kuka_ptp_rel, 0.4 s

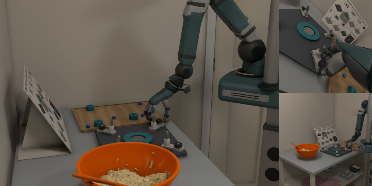R joints -39 32 140 -29 0, 367 271 50, 0 0 -100, 78 63 0, 42, tips 15 18 124, 24 76 125, 6 75 125. Torso joints 712. Base. Camera -313 1590 606, 48 -83 -28, -86 -50 0

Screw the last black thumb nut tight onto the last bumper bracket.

PTP_REL {A1 -0.27, A2 0.53, A3 -1.47, A4 0.98, A5 -0.39}
GRIP(49.9)
SET_thumb({thumb_x 0.0, thumb_y -1.9, thumb_z 0.0})
SET_index({index_x -1.0, index_y 2.8, index_z 0.0})
SET_middle({middle_x 0.0, middle_y 2.8, middle_z 0.0})
